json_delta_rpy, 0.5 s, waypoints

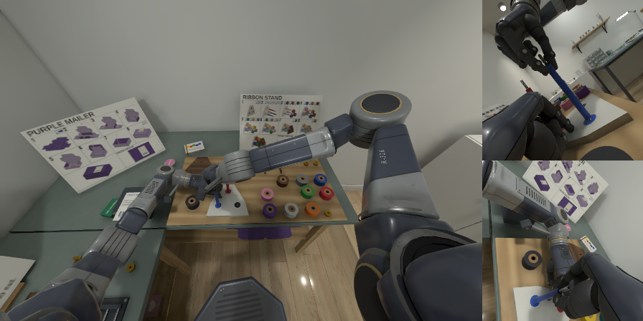R 441 32 139, -1 -1 -100, 80 60 -1, 0, tips 15 37 124, 17 58 126, 7 45 63, -10 42 56, -22 41 51. L 487 23 30, -17 -63 -76, 20 73 -65, 0, tips 21 -44 80, 25 -47 125, 6 -44 75, -10 -40 66, -23 -38 59. Base. Camera 111 -13 640, 67 -10 -73, -15 -99 0

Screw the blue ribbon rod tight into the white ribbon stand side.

{"right": {"position": {"x": 2.4, "y": 1.8, "z": -0.4}, "rotation": {"roll": 0.4, "pitch": -0.3, "yaw": -60.3}, "thumb": {"thumb_x": 2.7, "thumb_y": 17.9, "thumb_z": -6.9}, "index": {"index_x": 2.5, "index_y": -17.5, "index_z": -6.8}, "middle": {"middle_x": 0.0, "middle_y": -0.5, "middle_z": 0.2}, "ring": {"ring_x": -0.1, "ring_y": 0.2, "ring_z": -0.2}, "little": {"little_x": 0.3, "little_y": 0.0, "little_z": 0.0}}, "left": {"position": {"x": -4.0, "y": 0.9, "z": -12.8}, "rotation": {"roll": 1.0, "pitch": -0.2, "yaw": -0.3}, "thumb": {"thumb_x": -0.3, "thumb_y": 0.4, "thumb_z": -0.3}, "index": {"index_x": -5.5, "index_y": 13.1, "index_z": -6.0}, "middle": {"middle_x": 0.0, "middle_y": 0.0, "middle_z": -0.1}, "ring": {"ring_x": -0.4, "ring_y": -0.2, "ring_z": -0.4}, "little": {"little_x": 0.0, "little_y": 0.0, "little_z": -0.1}}, "base": {"forward": -0.2, "left": 0.1, "turn_left": 0.0}}
